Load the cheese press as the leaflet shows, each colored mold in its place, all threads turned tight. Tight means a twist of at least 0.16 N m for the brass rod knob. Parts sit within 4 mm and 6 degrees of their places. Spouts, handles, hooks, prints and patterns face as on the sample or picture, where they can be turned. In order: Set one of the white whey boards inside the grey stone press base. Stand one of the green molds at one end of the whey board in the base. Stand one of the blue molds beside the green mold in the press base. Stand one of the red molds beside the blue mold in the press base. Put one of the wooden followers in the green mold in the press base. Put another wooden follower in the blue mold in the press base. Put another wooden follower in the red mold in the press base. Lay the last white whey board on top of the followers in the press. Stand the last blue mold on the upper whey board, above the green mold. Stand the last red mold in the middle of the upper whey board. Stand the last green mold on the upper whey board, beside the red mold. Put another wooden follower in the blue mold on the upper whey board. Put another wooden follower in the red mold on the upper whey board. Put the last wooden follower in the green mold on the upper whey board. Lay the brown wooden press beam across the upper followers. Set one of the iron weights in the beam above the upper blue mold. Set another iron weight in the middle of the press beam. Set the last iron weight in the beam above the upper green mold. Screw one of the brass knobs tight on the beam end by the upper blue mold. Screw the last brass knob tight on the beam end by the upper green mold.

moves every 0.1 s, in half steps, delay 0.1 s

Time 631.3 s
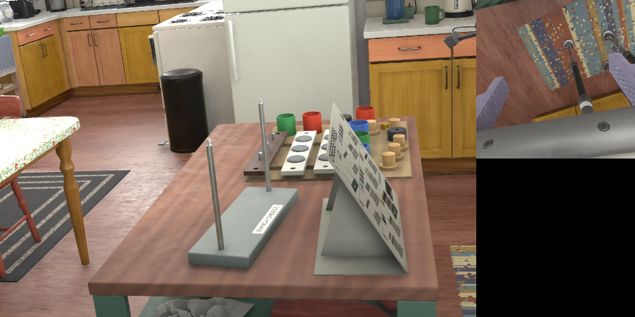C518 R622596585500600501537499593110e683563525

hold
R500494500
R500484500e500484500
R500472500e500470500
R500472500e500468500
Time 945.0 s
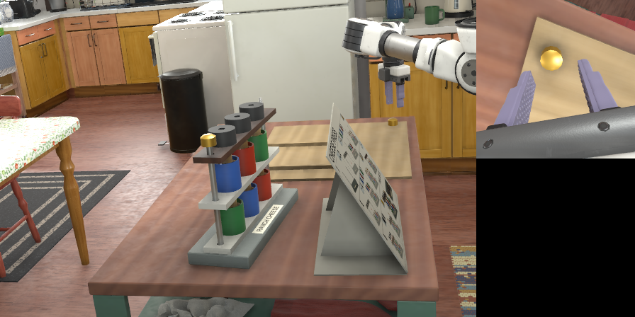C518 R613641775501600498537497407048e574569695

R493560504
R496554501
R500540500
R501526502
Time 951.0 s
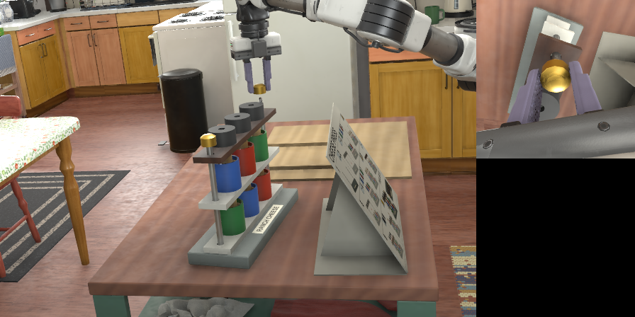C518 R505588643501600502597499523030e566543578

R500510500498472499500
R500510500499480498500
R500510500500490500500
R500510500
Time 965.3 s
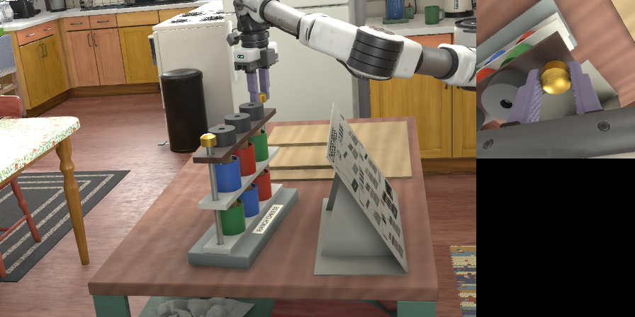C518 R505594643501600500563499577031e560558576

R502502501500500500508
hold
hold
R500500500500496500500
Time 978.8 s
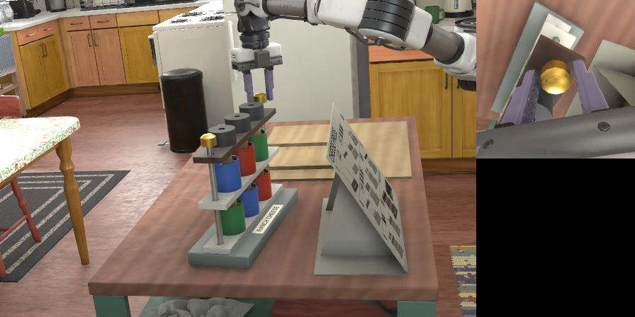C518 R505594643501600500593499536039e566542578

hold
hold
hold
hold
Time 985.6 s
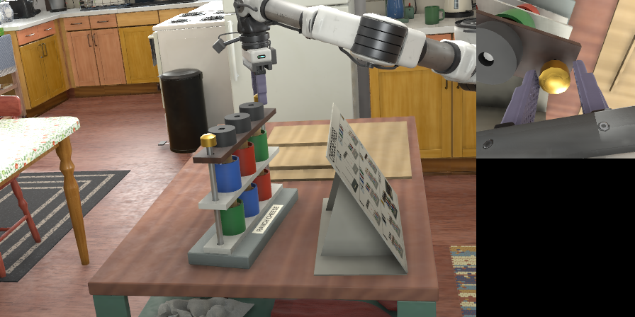C518 R505594643501600500473500596038e562551576

R500500500501396502500
R500500500501406502500e506490498
R500500500500420500500e499504498
R500500500502446499500
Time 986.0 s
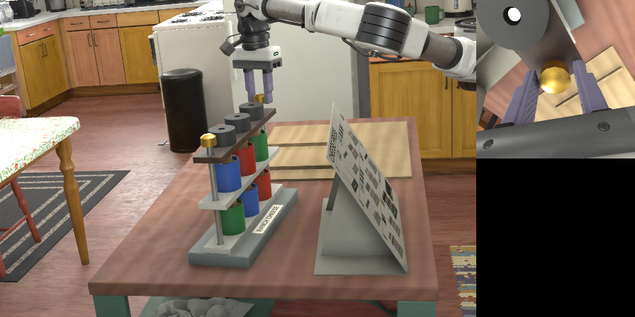C518 R505594643501600500417500556038e564547577

R500500500500474500500
hold
R500500500500500500500
hold
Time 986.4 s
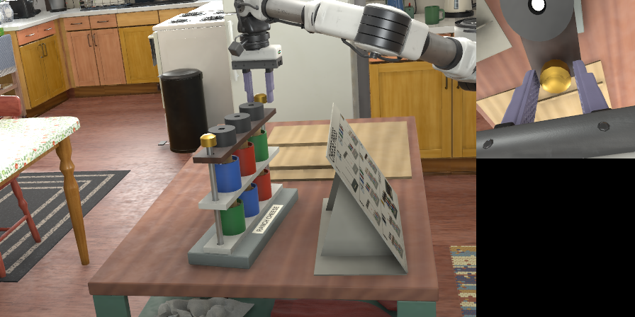C518 R505594643501600500406501534038e564547577

hold
R500500500500500500488
hold
hold
hold
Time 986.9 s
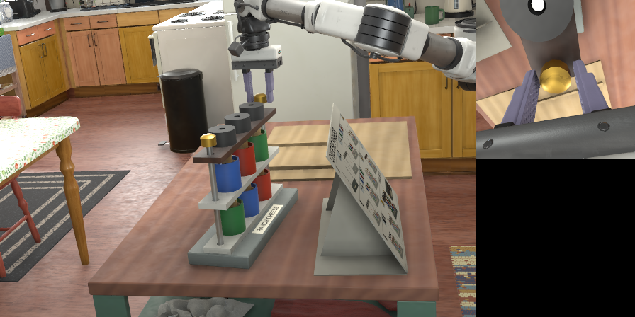C518 R505594643501600500406501534038e564548576

hold
R500500500500526500500
R500500500500568500500
R500500500500600500500
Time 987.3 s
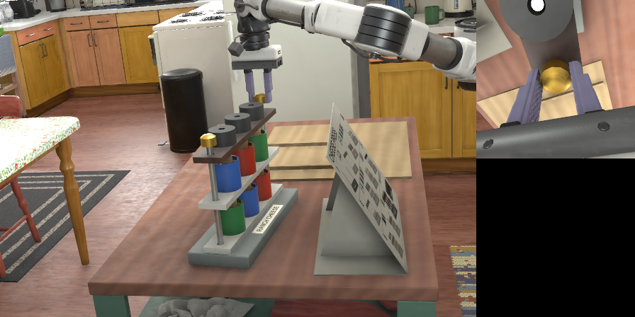C518 R505594643501600500408501539031e564548576

R500500500500610500500
R501500502500600500500
R501500502500582500500
R501500502500566500500
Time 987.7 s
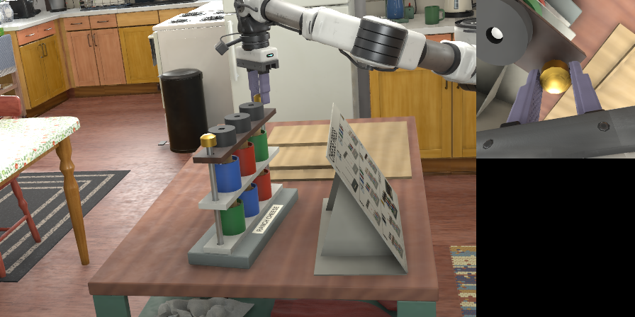C518 R505594643501600500454500589031e562553576

R501500502500558500500
R501500502500554500500
R501500502500552500500
R498500501500550500500
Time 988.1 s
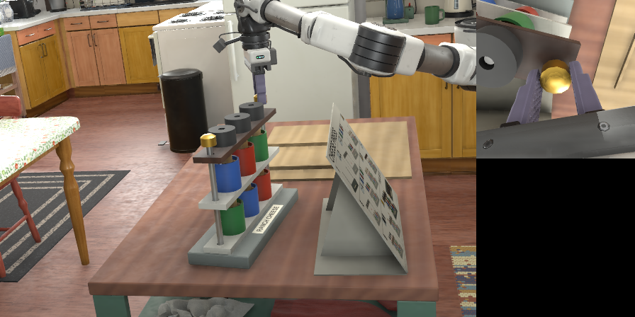C518 R505594643501600501491500600031e561556576

R499500502500546500500
R499500502500542500500e499498502
R501500502500538500500e506482500
R501500502500530500500
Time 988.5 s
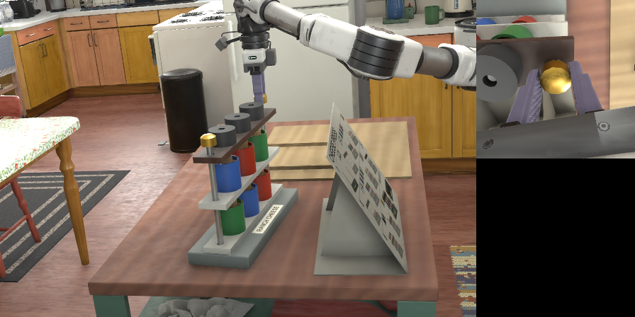C518 R505594643501600500520500598031e560557576

R502500501500518500500e504488501
R501500502
hold
hold
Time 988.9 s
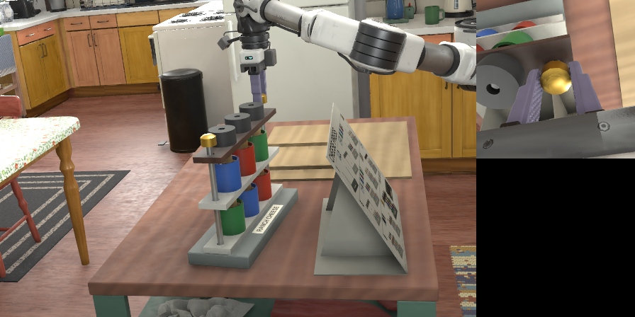C518 R505594643501600500531499595031e561554576

R501500502500504500517
hold
hold
hold
hold
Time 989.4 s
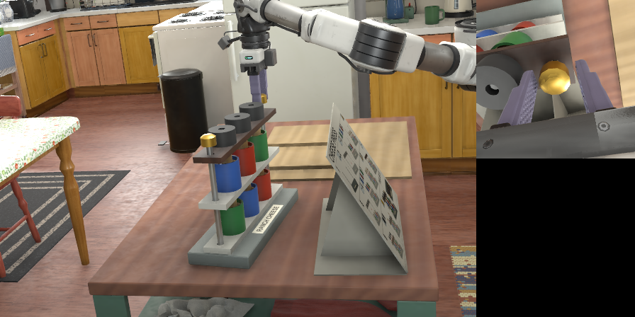C518 R505594643501600500532499595048e561554576

hold
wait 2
R500498500
R500492500
R502482499
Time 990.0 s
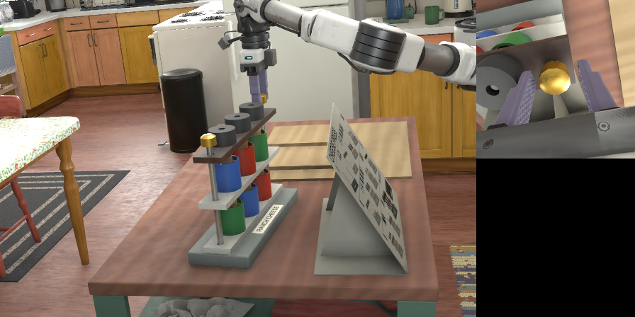C518 R505594643501600500533499594048e561555576

R502462499500498500500
R506446498500490500500
R512442497500472500500
R517448493500454500500
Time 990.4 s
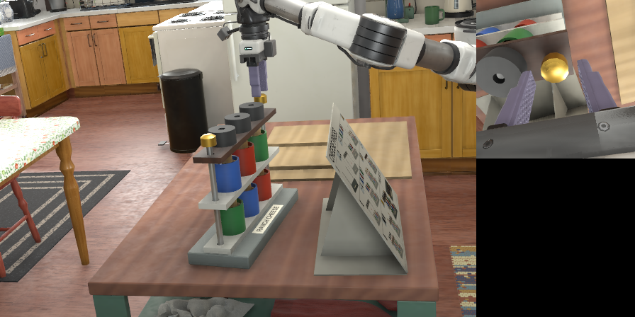C518 R505588643501600500530499595048e562551577

R524456489502442499500
R530462488502438499500
R534472487500442500500
R534478487500448500500
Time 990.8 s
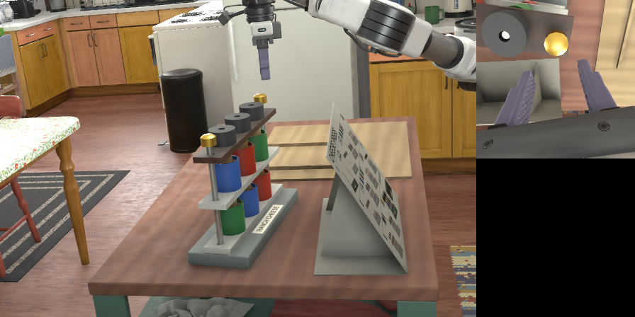C518 R510578641501600501494499600048e566545576

R536486486500460500500
R536494486502472499500e532482479
R527506491500486500500
R513512494
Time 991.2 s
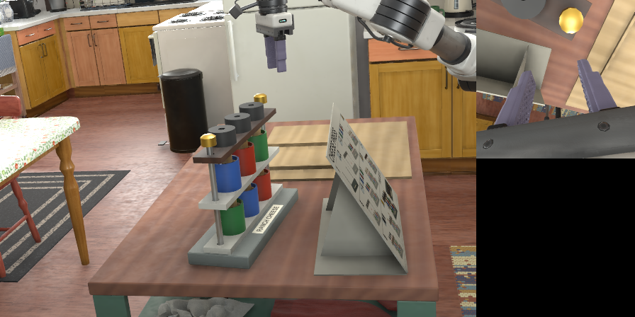C518 R517575638500600501465499594048e573540572

R504512499
R500506500501500498500
hold
R500500500500500500500
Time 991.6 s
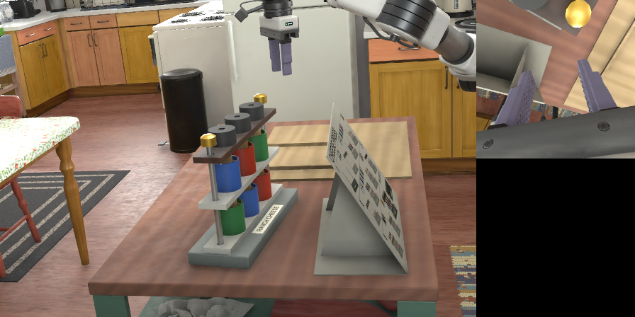C518 R518577638500600501463499593048e574540570

hold
hold
hold
hold
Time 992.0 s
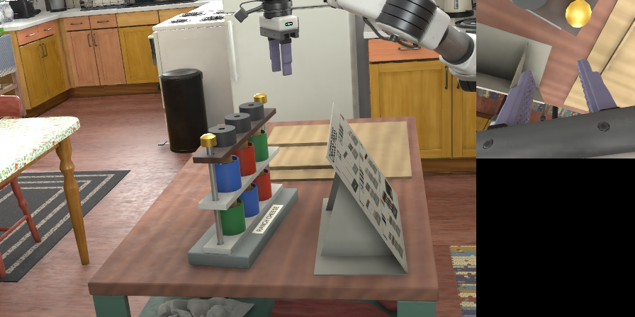C518 R519577638500600501463499593048e574540570

hold
hold
hold
hold
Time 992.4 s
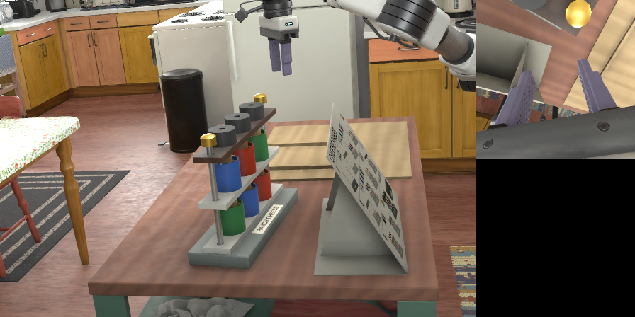C518 R518577638500600501463499593048e574540570

hold
hold
hold
hold
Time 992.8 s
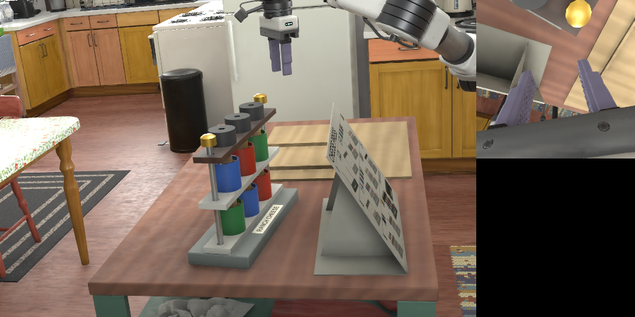C518 R518577638500600501463499593048e574540570

done
